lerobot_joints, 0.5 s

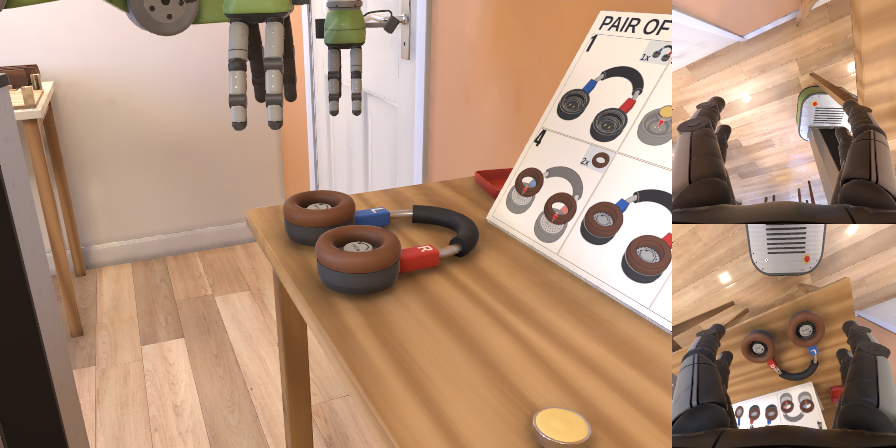R joints -37 -52 95 74 71 -161 18, 318 -18 186, 0 0 -100, 0 100 0, 126, tips 18 -74 147, 18 74 147, -18 74 147, -18 -74 147. L joints 28 -30 75 67 57 -145 120, 397 364 116, 0 0 -100, 0 -100 0, 126, tips 18 74 147, 18 -74 147, -18 -74 147, -18 74 147. Torso joints 746. Base. Camera 426 -704 317, -5 93 -38, 100 4 -3
{"right_j1.pos": -37.0, "right_j2.pos": -52.1, "right_j3.pos": 95.2, "right_j4.pos": 74.1, "right_j5.pos": 71.0, "right_j6.pos": -160.6, "right_j7.pos": 18.1, "right_grip.pos": 100, "right_thumb_x.pos": 18.4, "right_thumb_y.pos": -73.8, "right_thumb_z.pos": 146.7, "right_index_x.pos": 18.4, "right_index_y.pos": 73.6, "right_index_z.pos": 146.7, "right_middle_x.pos": -18.4, "right_middle_y.pos": 73.6, "right_middle_z.pos": 146.7, "right_ring_x.pos": -18.4, "right_ring_y.pos": -73.6, "right_ring_z.pos": 146.7, "left_j1.pos": 27.7, "left_j2.pos": -30.1, "left_j3.pos": 74.7, "left_j4.pos": 66.6, "left_j5.pos": 57.4, "left_j6.pos": -144.6, "left_j7.pos": 119.8, "left_grip.pos": 100, "left_thumb_x.pos": 18.4, "left_thumb_y.pos": 74.0, "left_thumb_z.pos": 146.6, "left_index_x.pos": 18.4, "left_index_y.pos": -74.1, "left_index_z.pos": 146.5, "left_middle_x.pos": -18.4, "left_middle_y.pos": -74.1, "left_middle_z.pos": 146.5, "left_ring_x.pos": -18.4, "left_ring_y.pos": 74.1, "left_ring_z.pos": 146.5, "t1.pos": 746.0, "forward.pos": 0.0, "left.pos": 0.0, "turn_left.pos": 0.0}

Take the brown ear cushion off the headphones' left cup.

{"right_j1.pos": -24.3, "right_j2.pos": -43.9, "right_j3.pos": 83.0, "right_j4.pos": 76.9, "right_j5.pos": 71.4, "right_j6.pos": -154.1, "right_j7.pos": -5.8, "right_grip.pos": 81, "right_thumb_x.pos": 18.4, "right_thumb_y.pos": -59.0, "right_thumb_z.pos": 146.0, "right_index_x.pos": 18.4, "right_index_y.pos": 56.7, "right_index_z.pos": 146.2, "right_middle_x.pos": -18.4, "right_middle_y.pos": 56.7, "right_middle_z.pos": 146.2, "right_ring_x.pos": -18.4, "right_ring_y.pos": -56.7, "right_ring_z.pos": 146.2, "left_j1.pos": 18.6, "left_j2.pos": -30.3, "left_j3.pos": 74.0, "left_j4.pos": 67.0, "left_j5.pos": 56.8, "left_j6.pos": -143.9, "left_j7.pos": 116.1, "left_grip.pos": 80, "left_thumb_x.pos": 18.4, "left_thumb_y.pos": 58.6, "left_thumb_z.pos": 146.9, "left_index_x.pos": 18.4, "left_index_y.pos": -56.5, "left_index_z.pos": 147.0, "left_middle_x.pos": -18.4, "left_middle_y.pos": -56.5, "left_middle_z.pos": 147.0, "left_ring_x.pos": -18.4, "left_ring_y.pos": 56.5, "left_ring_z.pos": 147.0, "t1.pos": 744.6, "forward.pos": 0.0, "left.pos": -0.2, "turn_left.pos": 0.0}
